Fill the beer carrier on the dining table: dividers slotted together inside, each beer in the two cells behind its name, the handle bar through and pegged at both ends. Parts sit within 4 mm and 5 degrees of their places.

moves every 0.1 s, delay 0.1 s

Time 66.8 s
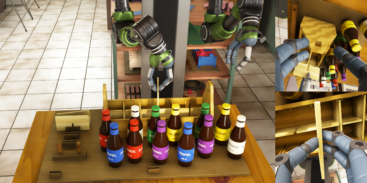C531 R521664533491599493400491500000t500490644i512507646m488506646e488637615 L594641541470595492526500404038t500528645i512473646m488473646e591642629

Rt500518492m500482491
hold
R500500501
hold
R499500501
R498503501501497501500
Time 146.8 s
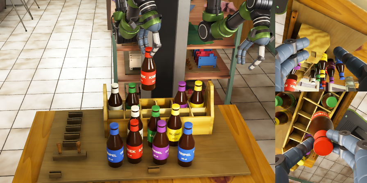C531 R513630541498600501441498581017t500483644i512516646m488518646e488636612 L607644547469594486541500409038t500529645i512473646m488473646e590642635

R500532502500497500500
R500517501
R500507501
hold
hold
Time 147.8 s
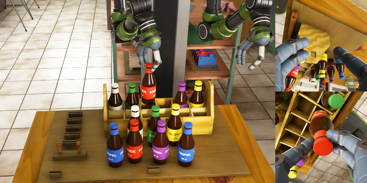C531 R513645541499600503438497578017t500483644i512516646m488518646e485639621 L607644547469594486541500409038t500529645i512473646m488473646e590642635

R499521501
R500529501
R500535501
R500537501
R499531501
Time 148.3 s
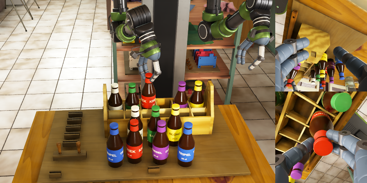C531 R513657541499600503438497578017t500483644i512516646m488518646e484640627 L607644547469594486541500409038t500529645i512473646m488473646e590642635

R499524501
R499517502
R500512502
R500507501
Rt500519492
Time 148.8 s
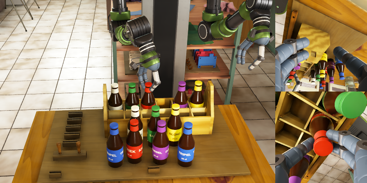C531 R513666541499600503438497578017t500484644i512516646m488518646e483641632 L607643547469594486541500409038t500529645i512473646m488473646e590642635

L500500501
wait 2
Rt500510497i500491497m500491497
Rt500499500i500499500m500499500
Rt500498500i500501500m500501500
R499503502t500497500i500502500m500502500
R499495502t500497500i500503500m500503500
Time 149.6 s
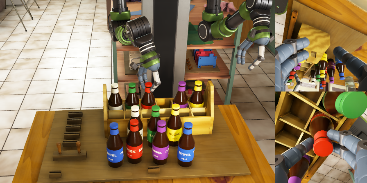C531 R513667541499600503438497578020t500482644i512518646m488519646e483641632 L607644547469594486541500409038t500529645i512473646m488473646e590642635

R499485501t500492500i500509500m500508500
R499472500500502500500t500491501i500510500m500508500
R498465497499503500500t500494501i500506500m500505500
R496470489499504500500
R492481478499504500500t500499500
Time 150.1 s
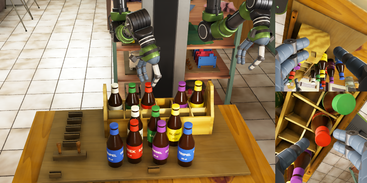C531 R513658541499600502440497580038t500472645i512527646m488527646e484641629 L607644547469594486541500409038t500529645i512473646m488473646e590642635

R487494463500505499500
R483503452499506499500
R481508446499506499500
R480509445498506500500
R480509447498506500500
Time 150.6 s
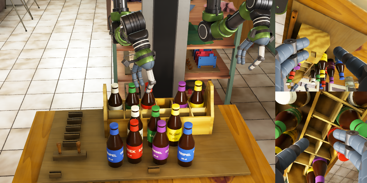C531 R506657522500600502446498584039t500472645i512527646m488527646e485637615 L607644547469594486541500409038t500529645i512473646m488473646e590642635

R482508451498505500500
R485507461498504500500
R489505472499503500500
R494502485499502500500
hold
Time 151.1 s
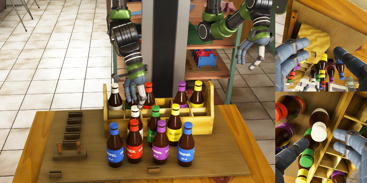C531 R500660504500600501452500588039t500472645i512527646m488527646e484631601 L607644547469594486541500409038t500529645i512473646m488473646e589642635

hold
hold
hold
R500514501t500504500i500496500m500496500
R501526500
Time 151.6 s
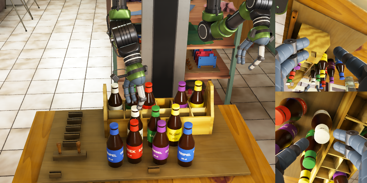C531 R500660503500600500452500588039t500472645i512527646m488527646e484631600 L607644547469594486541500409038t500529645i512473646m488473646e589642635

R501526501t500504500i500496500m500496500
R500516501t500504500i500496500m500496500
Rt500504500i500496500m500496500
Rt500504500i500496500m500496500
Rt500504500i500496500m500496500
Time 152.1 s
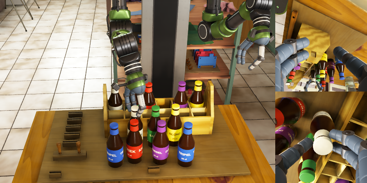C531 R500668503500600500452500588026t500478645i512521646m488521646e484632602 L607644547469594486541500409038t500529645i512473646m488473646e589642635

Rt500504500i500496500m500496500
Rt500504500i500501500m500499500
Rt500503499i500497499m500497499
Rt500511496i500490497m500491497
R500498501t500518491i500483494m500484494
R500492501t500520490i500482493m500483493
R500483501m500483494
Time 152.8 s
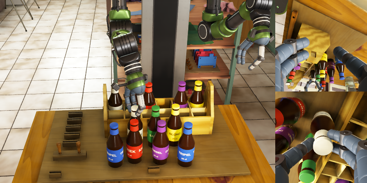C531 R500668503500600500452500588018t500484644i512518646m488518646e483632602 L607644547469594486541500409038t500529645i512473646m488473646e590642635

R500469501500502500500i500482493
R500458502500504500500t500518492m500482493
R499447502500506501500
R497444504501508501500
R492449509501509501500
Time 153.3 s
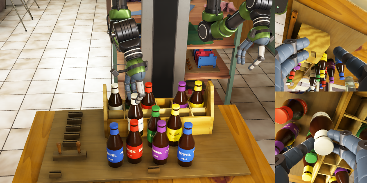C531 R500653503500600500457500590017t500484644i512518646m488518646e484630599 L607644547469594486541500409038t500529645i512473646m488473646e589642635

R485461517501509500500
R476477527501509500500
R468491535501509500500
R465500538501509500500
R467505537501508500500
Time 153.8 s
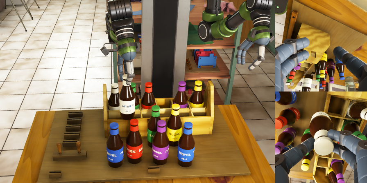C531 R491641512500600501470499595017t500484644i512518646m488518646e482631600 L607644547469594486541500409038t500529645i512473646m488473646e589642635

R473505530501506500500
R481504522501504501500
R490501512
hold
R499499502
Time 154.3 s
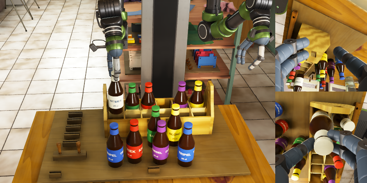C531 R481644523499600502477498597017t500484644i512518646m488518646e479636610 L607644547469594486541500409038t500529645i512473646m488473646e590642635

hold
hold
R498502501501500500500
R497507502502500500500
R497511501
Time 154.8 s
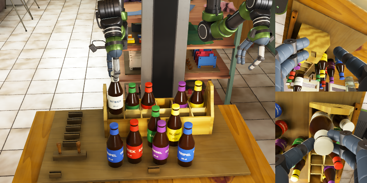C531 R481644523499600503477497597017t500484644i512518646m488518646e479636610 L607644547469594486541500409038t500529645i512473646m488473646e590642635

R499514501
R500521501
R500528502
R500535502
R500536501
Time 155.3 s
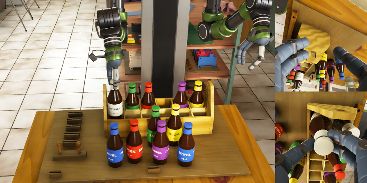C531 R481654523499600504477495597017t500484644i512518646m488518646e479637614 L607644547469594486541500409038t500529645i512473646m488473646e589642635

R500531501
R500524501
R500516501
R500512501
R500506501
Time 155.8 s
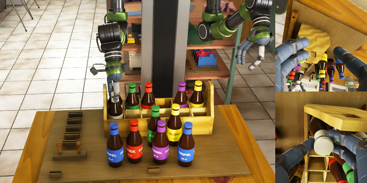C531 R480666523499600504477496597017t500484644i512518646m488518646e479639619 L607644547469594486541500409038t500529645i512473646m488473646e590642635

hold
hold
hold
R500505501t500513495i500486495m500486495
Rt500504499i500495499m500495499
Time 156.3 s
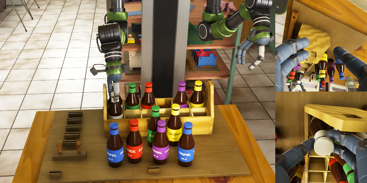C531 R480666523499600504477496597017t500484644i512518646m488518646e479639619 L607644547469594486541500409038t500529645i512473646m488473646e590642635

Rt500499500i500501500m500501500
R500503502t500498500i500502500m500502500
R500495502t500497500i500503500m500503500
R500483501t500496500i500504500m500504500
R500466499499499500500t500490501i500507500m500508500
R500455495499498500500m500505500
R500459484499497500500t500494501m500503500
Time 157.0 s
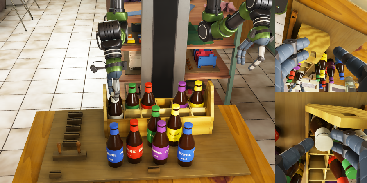C531 R481662522499600504477496597029t500478644i512524646m488524646e479638617 L607644547469594486541500409038t500529645i512473646m488473646e590642635

R501471471499497500500
R501489455499497499500
R502504444499497499500
R502513438t500499500
R502517437498498500500
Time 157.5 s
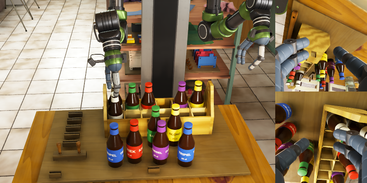C531 R481652508500600503472497596038t500472645i512528646m488527646e478632602 L607644547469594486541500409038t500529645i512473646m488473646e590642635

R502517439498498500500
R502516443497497500500
R502513454
R501510466
R500506481
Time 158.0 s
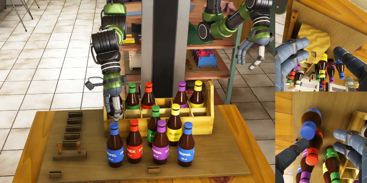C531 R482659482500600501469499595039t500471645i512528646m488527646e478619583 L607644547469594486541500409038t500529645i512473646m488473646e589642635

hold
hold
hold
hold
R500513501t500503500i500496500m500497500
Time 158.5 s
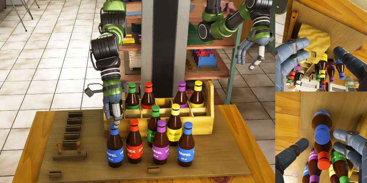C531 R482660477500600500469500595039t500471645i512528646m488527646e478616579 L607644547469594486541500409038t500529645i512473646m488473646e589642635

R501525501500499499500t500504500m500496500
R501526502t500504500i500496500m500496500
R500515502t500504500i500496500m500496500
Rt500504500i500496500m500496500
Rt500504500i500496500m500496500
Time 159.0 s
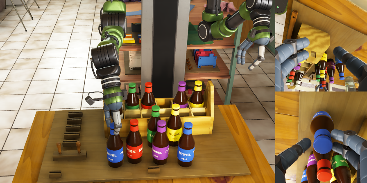C531 R482668477500600500468500595030t500476645i512523646m488523646e478616580 L607644547469594486541500409038t500529645i512473646m488473646e589642635

Rt500504500i500496500m500496500
Rt500504500i500496500m500496500
Rt500504500i500496500m500496500
Rt500501500i500499500m500500501
Rt500508497i500494498m500494498
R500498501t500516493i500487495m500487495
R500491501t500521490i500483493m500483493
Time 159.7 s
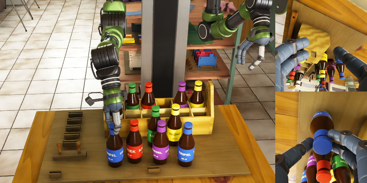C531 R482668477500600500468500595020t500481645i512519647m488518647e478617580 L607644547469594486541500409038t500529645i512473646m488473646e589642635

R500480501t500519491
R500464501499499500500t500519491i500483493m500483493
R500450501500497500500t500519492
R500441501500495501500
R500436501500494501500
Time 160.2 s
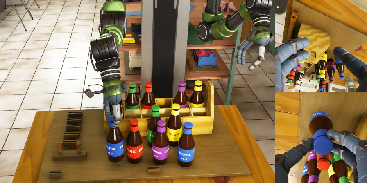C531 R482659477501600500467500594017t500483644i512518646m488517646e478616579 L607644547469594486541500409038t500529645i512473646m488473646e589642635

R501434502500494500500
R502435505501493500500
R507437511501493500500
R513441520501492500500
R522452532501492500500
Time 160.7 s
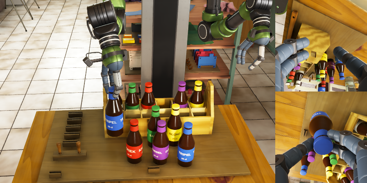C531 R483631478500600500458500591017t500483644i512518646m488517646e478610573 L607644547469594486541500409038t500529645i512473646m488473646e589642635

R528464541501492500500
R533479548501492500500
R536489552501492500500
R537497553501493500500
R538500554501494500500
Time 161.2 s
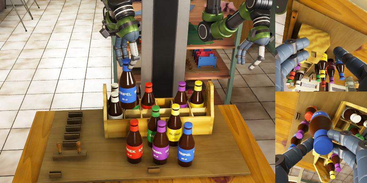C531 R495617495499600500447499585017t500483644i512518646m488517646e483614578 L607644547469594486541500409038t500529645i512473646m488473646e589642635

R538501554501494500500
R538501554501494500500
R538501554501494500500
R538502553501493500500
R537507552501493500500
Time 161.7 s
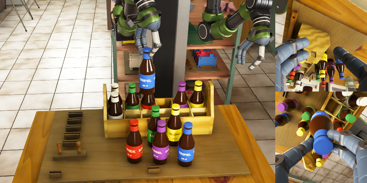C531 R512617518499600501439499579017t500483644i512518646m488517646e490624590 L607644547469594486541500409038t500529645i512473646m488473646e589642635

R535514551501493500500
R531526546501492500500
R526537538501492500500
R518546527501492500500
R511549517501493500500
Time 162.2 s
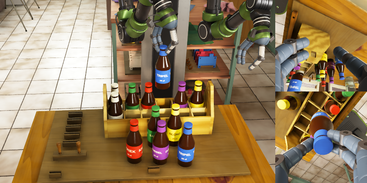C531 R527626538498600501430498572017t500483644i512518646m488517646e494632606 L607644547469594486541500409038t500529645i512473646m488473646e590642635

R505542509501495500500
R501531505500497500500t500518493i500482493
R500516502500498500500
hold
hold
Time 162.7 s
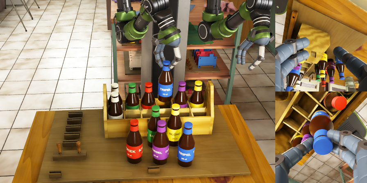C531 R530643543498600502425497566017t500483644i512517646m488517646e491637617 L607644547469594486541500409038t500529645i512473646m488473646e590642635

hold
R498502502
R498507503499500499500
R498511503
R499514502
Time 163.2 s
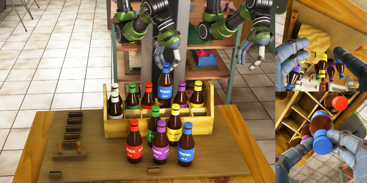C531 R530645543498600502425497566017t500483644i512517646m488517646e490638619 L607644547469594486541500409038t500529645i512473646m488473646e590642635

R499521501
R499529501
R499534501
R499536501
R500531501
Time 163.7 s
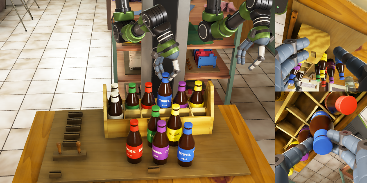C531 R530657543498600502425498566017t500483644i512517646m488517646e488639624 L607644547469594486541500409038t500529645i512473646m488473646e590642635

R500524501
R500516501
R499512501
hold
R499505502
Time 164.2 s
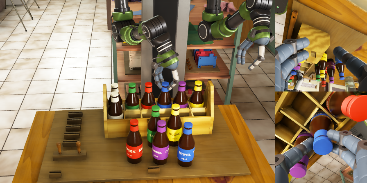C531 R530666543499600501425498566017t500483644i512517646m488517646e486640628 L607643547469594486541500409038t500529645i512473646m488473646e590642635

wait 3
Rt500514494i500487495m500487495
Rt500505499i500495499m500496499
Rt500499500i500501500m500501500
R499503501t500498500i500502500m500502500
R499495501t500497500i500503500m500503500
R499485501t500496500i500504500m500504500
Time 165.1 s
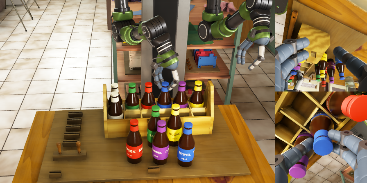C531 R530666543499600501425498566020t500482644i512519646m488518646e486640628 L607644547469594486541500409038t500529645i512473646m488473646e590642635

R499473500t500491501i500508501m500509501
R498466498
R496470488
R492481476i500501500m500502500
R488494462500500499500
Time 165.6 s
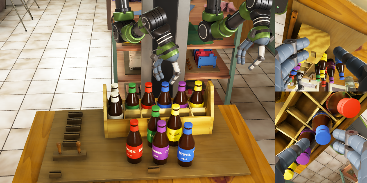C531 R529656541499600501425498566038t500472645i512527647m488527647e488639624 L607644547469594486541500409038t500529645i512473646m488473646e590642635

R485504451
R483508445499500499500
R482510443
R483509445
R484508449498500500500
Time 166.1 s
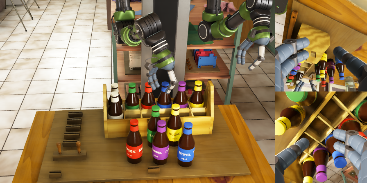C531 R523657520500600502425499566039t500472645i512527647m488528647e489634608 L607644547469594486541500409038t500529645i512473646m488473646e590642635

R488506460
R491505472
R494502485
R497500494
hold
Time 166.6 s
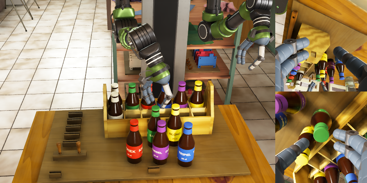C531 R518660503500600500425499566039t500472645i512527647m488528647e489628596 L607644547469594486541500409038t500529645i512473646m488473646e589642635

hold
R500513501t500504500i500496500m500496500
R501526501i500495500m500495500
R500526501500500499500t500505500i500495500m500495500
R500516501t500504500i500495500m500495500
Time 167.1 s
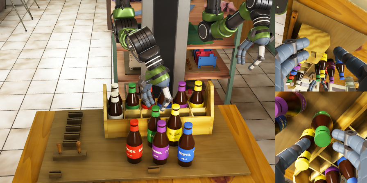C531 R518664503500600500425500566033t500475645i512524647m488525647e489629597 L607644547469594486541500409038t500529645i512473646m488473646e589642635

Rt500504500i500495500m500495500
Rt500504500i500495500m500495500
Rt500504500i500498500m500495500
Rt500504500i500501500m500495500
Rt500503499i500496499m500497499
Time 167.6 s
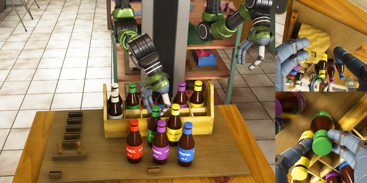C531 R518668503500600500425500566022t500480645i512519647m488519647e489629598 L607644547469594486541500409038t500529645i512473646m488473646e589642635

Rt500511495i500489496m500491496
Rt500515494i500486495m500488495
R500497501t500514494i500488496
R500491501t500514494i500487496m500488496
R500482501
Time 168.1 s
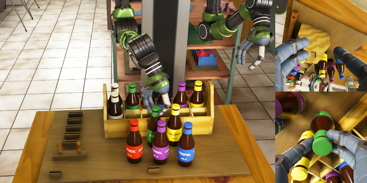C531 R518669503500600500425500566018t500482645i512517646m488517646e489629598 L607644547469594486541500409038t500529645i512473646m488473646e589642635

R499469501t500516493i500485495m500486495
R498457503t500518492i500484494m500484494
R495448505t500519491i500483493m500483493
R492444509
R485447516501500501500t500519492
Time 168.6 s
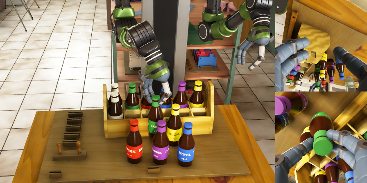C531 R518655503500600500425501566017t500483644i512517646m488517646e489628595 L607644547469594486541500409038t500529645i512473646m488473646e589642635

R477455524i500482493
R469469533
R463483538502500501500
R462497539502500502500
R465507536
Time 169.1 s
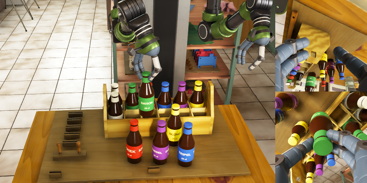C531 R508638514500600500425499566017t500483644i512517646m488517646e486629597 L607644547469594486541500409038t500529645i512473646m488473646e589642635

R475514526
R486515516
R494510508
R498504503
hold
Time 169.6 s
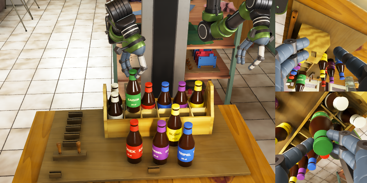C531 R498643524498600502425497566017t500483644i512517646m488517646e482634607 L607644547469594486541500409038t500529645i512473646m488473646e590642635

hold
hold
R499503502500500501500
R499508502
R499512502
